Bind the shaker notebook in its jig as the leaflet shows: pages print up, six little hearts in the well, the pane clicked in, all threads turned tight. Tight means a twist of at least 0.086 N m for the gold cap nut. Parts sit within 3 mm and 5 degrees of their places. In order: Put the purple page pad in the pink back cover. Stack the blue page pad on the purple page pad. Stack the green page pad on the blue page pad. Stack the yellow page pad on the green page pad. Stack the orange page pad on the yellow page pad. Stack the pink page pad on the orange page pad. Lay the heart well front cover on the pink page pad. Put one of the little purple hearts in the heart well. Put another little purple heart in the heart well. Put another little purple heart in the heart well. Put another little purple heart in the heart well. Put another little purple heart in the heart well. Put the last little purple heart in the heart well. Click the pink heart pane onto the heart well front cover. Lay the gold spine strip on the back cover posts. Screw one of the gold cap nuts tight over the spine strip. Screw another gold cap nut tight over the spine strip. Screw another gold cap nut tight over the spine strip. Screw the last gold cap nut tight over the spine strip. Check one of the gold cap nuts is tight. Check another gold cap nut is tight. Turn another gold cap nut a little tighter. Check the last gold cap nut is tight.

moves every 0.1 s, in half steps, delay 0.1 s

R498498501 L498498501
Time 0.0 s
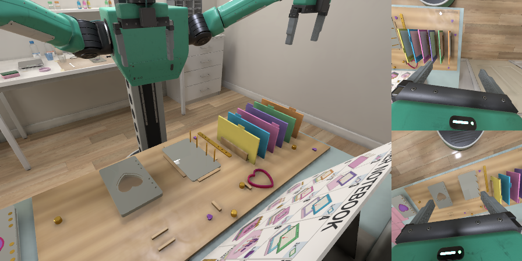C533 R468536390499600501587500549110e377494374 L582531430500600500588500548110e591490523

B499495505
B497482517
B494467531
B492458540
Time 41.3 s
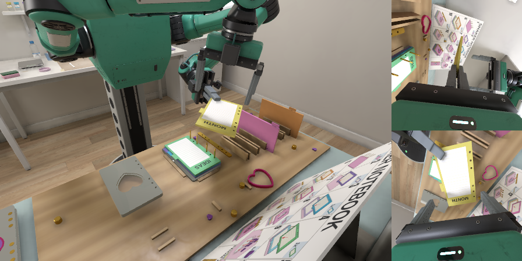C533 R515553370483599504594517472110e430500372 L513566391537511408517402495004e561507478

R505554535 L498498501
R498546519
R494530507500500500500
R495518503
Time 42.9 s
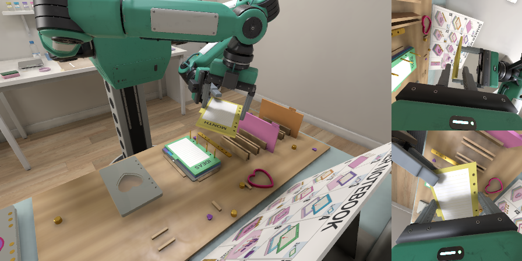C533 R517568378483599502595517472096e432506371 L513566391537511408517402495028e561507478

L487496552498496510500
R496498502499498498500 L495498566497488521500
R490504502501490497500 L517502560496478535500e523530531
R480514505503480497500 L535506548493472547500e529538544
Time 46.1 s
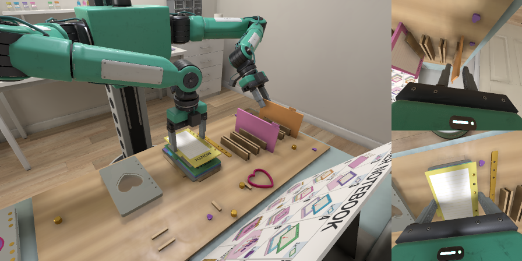C533 R493598384501600500580499560096e405520355 L566591434543571444579501561028e574536552

hold
R498498501
L496498502500500500472
hold
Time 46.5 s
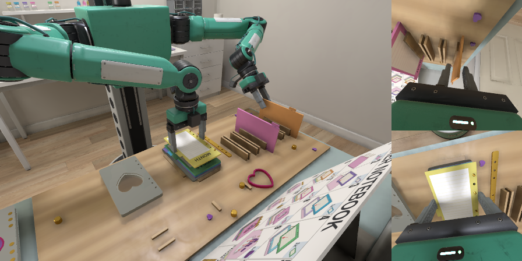C533 R492599384501600500580499560096e405520355 L566591433543571444579501561028e574536551

hold
L497496499
hold
hold
R497504499
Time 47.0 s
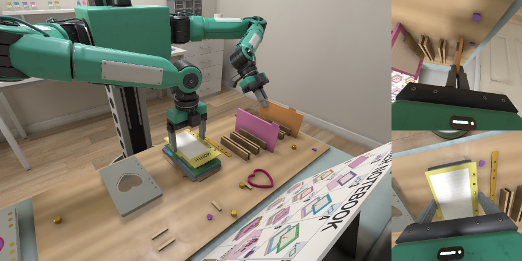C533 R493599384501600500580499560096e405520355 L566591433542571443580500560004e574536551

R497512499 L497494499
R498520501 L497480499
R498524501 L496460500
R496516502e504512500 L496430502499498498500e501474502
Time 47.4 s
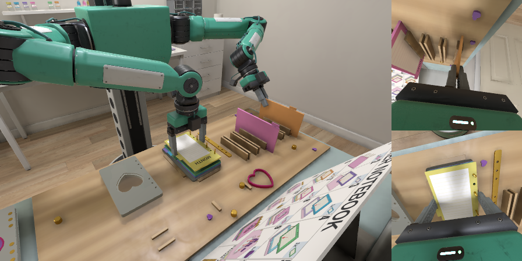C533 R493602384501600500580499560096e406522355 L566589433542571444580500560004e574536551

R496508502500500500514e504508500 L496404500
Re503500501 L493394499499502494500
R498496501 L490406493501506488500
R498482501 L482438484504514476500
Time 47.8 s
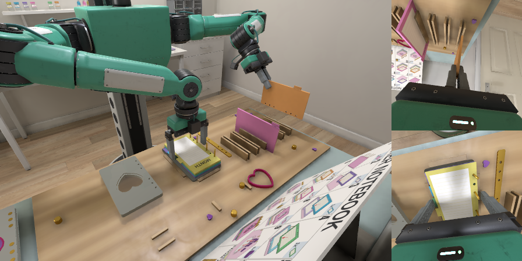C533 R492604384501600500580499560110e406523355 L565569433544570443580498559004e574529552

R497464499 L472464473506522460500
R502438495500506500500 L463484468508526450500
R508410490500514500500 L459494464510528445500e511490438
R516402477500528504500 L457496465510530445500
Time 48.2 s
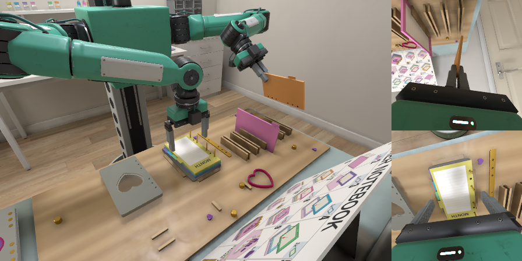C533 R493594383501600500582499557110e406519355 L559563427554558438584469544004e575527544

R525400464500542509500e528450518 L455496464510530445500
R533402458499552512500e540448524 L456498463510530445500
R537400452499556512500e544452528 L455498464509532443500
R535406453498556510500 L453498465510530445500
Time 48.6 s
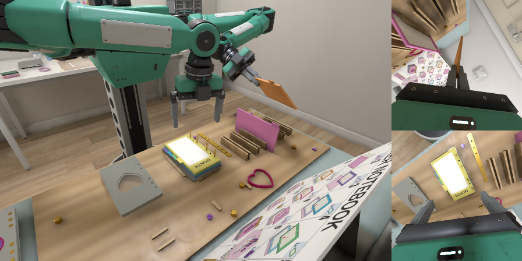C533 R499574376495600500595505532110e410508359 L551563420559540430573436524004e577525530

R535402453498558510500 L449496462510530445500
R533408456498554510500 L442500456509526452500
R532414459498550510500 L433502450507524459500
R521438470497538508500 L421504439505518467500e479498388
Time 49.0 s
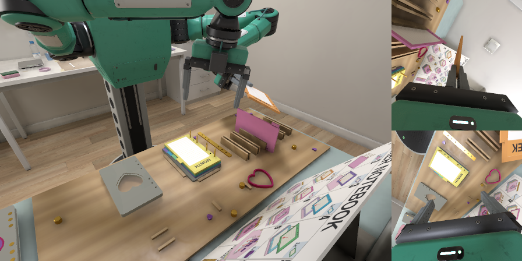C533 R509551365486599504598514485110e421499367 L539563410553521418541409503004e576525517

R512462483497522503500 L412508433503514474500e470496373
R503482492498510501500 L407508433503512479500e463504378
R497494497 L415508440503510483500e459504393
L438504456503508488500
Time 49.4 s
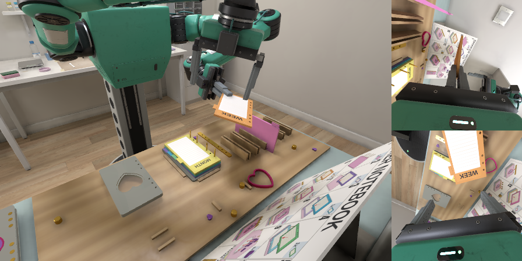C533 R512544361483598505594517469110e428497372 L520565395547514413522403497004e570525491

L461502472501506493500
L482500489500502496500
hold
hold
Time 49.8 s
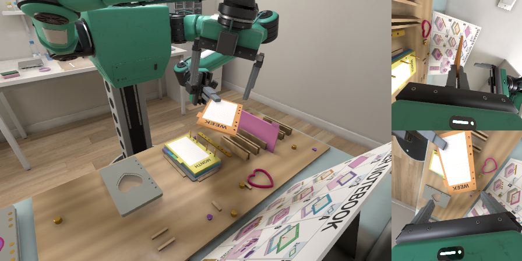C533 R512544361484599505594517470110e428496372 L513566390545512412517402495004e565526479

hold
R502508510
R506520522500498500500
R514538540500496500500
R520552552498496501500
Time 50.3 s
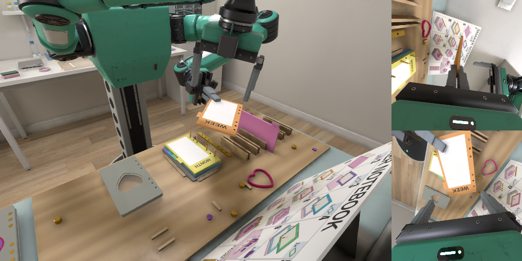C533 R512547363484599505594517470110e428497372 L513566390545512412517402495004e565525479

R518560553498496501500
R515560546497496499500
R505554531
R497544517e505516497
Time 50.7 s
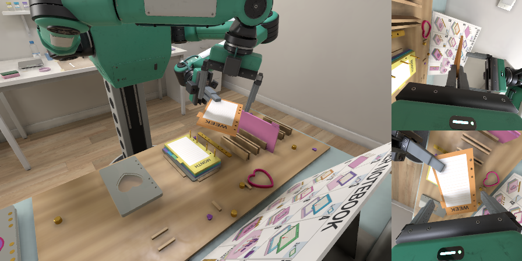C533 R517560374483599503595517473110e432502372 L513566390545512412517402495004e565525479

R494530505
R494516501
R496506502
R498500501500500500460
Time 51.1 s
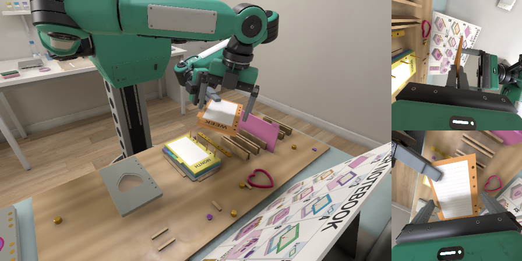C533 R516567376483599503595517473110e432504371 L513566390545512412517402495004e565525479

R498498501500500500460
R496498502500500500460
R496498502500500500490
R498498501500500500490 L498498501500500500524
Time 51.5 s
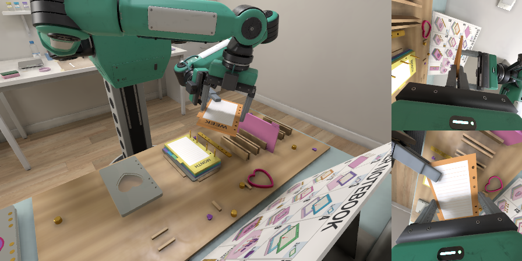C533 R516568376483599503595517473096e432505371 L513566390545512412517402495004e565525479

R498498501500500500490
hold
hold
L495498504
